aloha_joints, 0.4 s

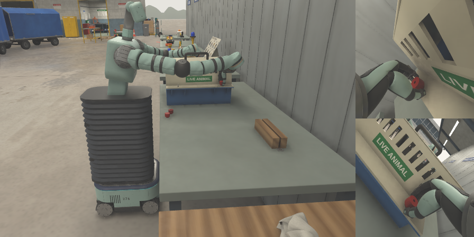R joints 81 39 -40 43 149 -111 -45, 627 -153 146, -4 24 -97, -16 96 25, 31, tips 13 17 105, 18 61 106, 3 61 105. L joints 61 56 -37 104 66 -73 57, 628 183 145, 23 -7 -97, -92 30 -24, 30, tips 13 -18 104, 18 -61 106, 3 -61 106. Torso joints 182. Base. Camera 284 -1614 507, 5 93 -37, 100 -6 -2
[1.058, 0.986, -0.652, 1.814, 1.150, -1.275, 1.002, 0.38, 0.013, -0.018, 0.104, 0.018, -0.061, 0.106, 0.003, -0.061, 0.106, 1.414, 0.680, -0.697, 0.755, 2.604, -1.934, -0.788, 0.39, 0.013, 0.017, 0.105, 0.018, 0.061, 0.106, 0.003, 0.061, 0.105, 0.182, 0.000, 0.000, 0.000]

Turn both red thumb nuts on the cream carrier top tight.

[1.061, 0.979, -0.653, 1.817, 1.129, -1.302, 1.054, 0.38, 0.012, -0.018, 0.104, 0.018, -0.061, 0.106, 0.003, -0.060, 0.105, 1.434, 0.662, -0.704, 0.714, 2.618, -1.980, -0.799, 0.39, 0.013, 0.017, 0.105, 0.018, 0.061, 0.106, 0.003, 0.061, 0.105, 0.182, 0.000, 0.000, 0.000]
